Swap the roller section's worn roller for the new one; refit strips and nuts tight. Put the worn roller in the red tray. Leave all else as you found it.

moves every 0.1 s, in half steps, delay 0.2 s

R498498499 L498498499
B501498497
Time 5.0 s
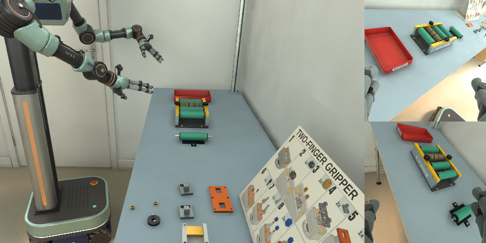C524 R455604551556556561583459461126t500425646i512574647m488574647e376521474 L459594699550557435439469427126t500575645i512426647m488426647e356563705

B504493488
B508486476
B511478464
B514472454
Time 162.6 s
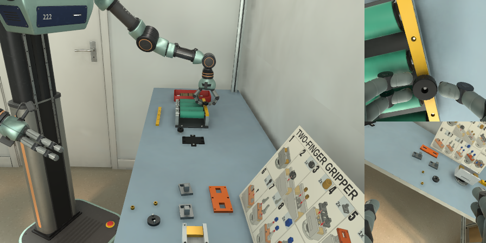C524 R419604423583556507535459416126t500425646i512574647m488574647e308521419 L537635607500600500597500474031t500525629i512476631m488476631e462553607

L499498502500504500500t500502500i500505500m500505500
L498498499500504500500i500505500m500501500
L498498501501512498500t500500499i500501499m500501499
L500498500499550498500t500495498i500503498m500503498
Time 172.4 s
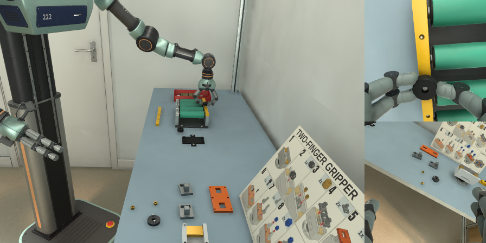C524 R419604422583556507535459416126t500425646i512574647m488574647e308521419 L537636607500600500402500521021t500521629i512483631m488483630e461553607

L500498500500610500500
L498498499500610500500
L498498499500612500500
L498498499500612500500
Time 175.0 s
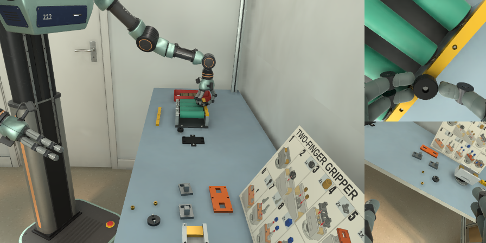C524 R419604422583556507535459416126t500425646i512574647m488574647e308521419 L537636607500600500576500565030t500526629i512478631m488478631e461553607

L499498502500394500500
L498498499500394500500
L498498499500396500500
L498498501500396500500
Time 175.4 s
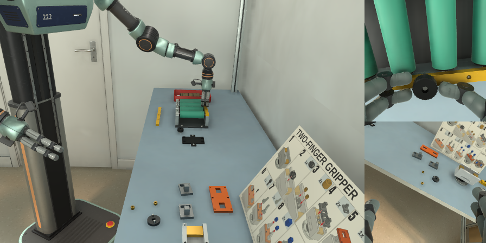C524 R419604423583556507535459416126t500425646i512574647m488574647e308521419 L537636607500600500506500600032t500525629i512476631m488476631e461553607

L498498501500394500500
L498498501500394500500
L498498501498394499500
L498498499498396499500
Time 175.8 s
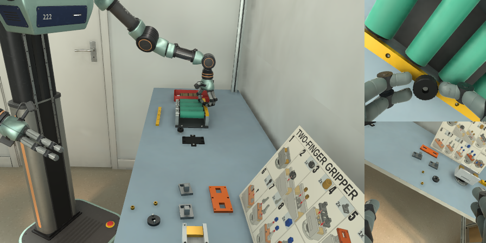C524 R419604423583556507535459416126t500425646i512574647m488574647e308521419 L537636607500600500433500575032t500525629i512476631m488476631e461553607

L499498502500394500500
L499498502500396500500
L498498499500396500500
L498498499500394500500
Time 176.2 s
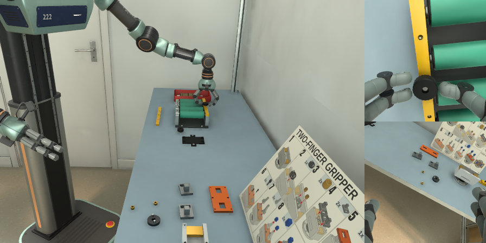C524 R419604423583556507535459416126t500425646i512574647m488574647e308521419 L537636607500600500400500504032t500525629i512476631m488476631e461553607

L498498501500394500500
L498498501500394500500
L498498501500394500500
L498498499500394500500
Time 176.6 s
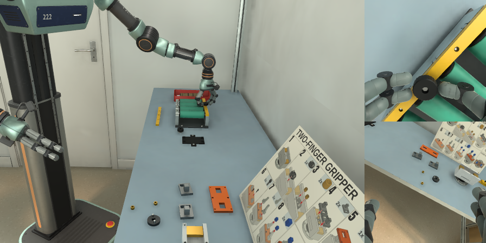C524 R419604422583556507535459416126t500425646i512574647m488574647e308521419 L537636607500600500427500432032t500525629i512476631m488476631e461553607

L498498499500396500500
L498498501500402500500
L499498502500436500500
hold
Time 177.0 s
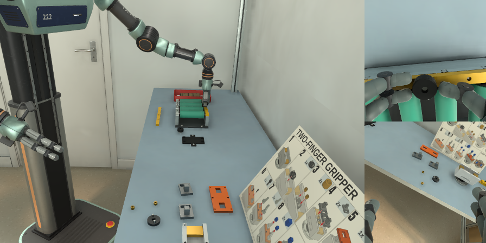C524 R419604423583556507535459416126t500425646i512574647m488574647e308521419 L537636607500600500496500400032t500525629i512476631m488476631e462553607

hold
hold
Lt500495500i500506500m500505500
L498498499498504499500
L498498501498506499500m500505500
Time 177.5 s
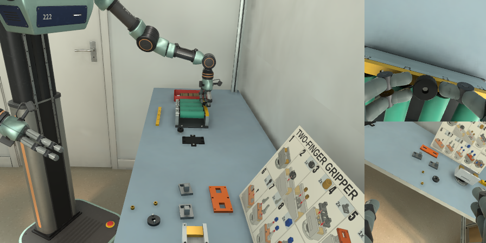C524 R419604423583556507535459416126t500425646i512574647m488574647e308521419 L537636607500600500524500403032t500525629i512476631m488476631e462553607

L498498501501506498500t500499500i500506500m500505500
L498498501501506498500t500502500i500506500m500505500
L498498501500506500500t500499499i500503499m500502499
L498498499500506500500t500491495i500507495m500507496
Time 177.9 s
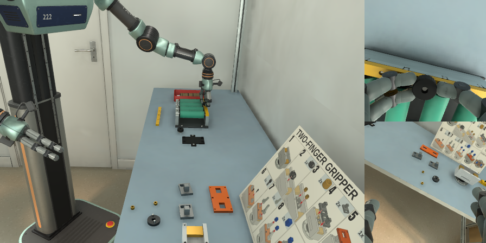C524 R419604422583556507535459416126t500425646i512574647m488574647e308521419 L537636607500600500521500402023t500522630i512481631m488481631e461553607

L498498499500512500500t500483490i500512492m500511493
L498498499500544500500t500482489i500514491m500513492
L498496499500578500500t500482490i500515492m500515493
L498496501500596500500
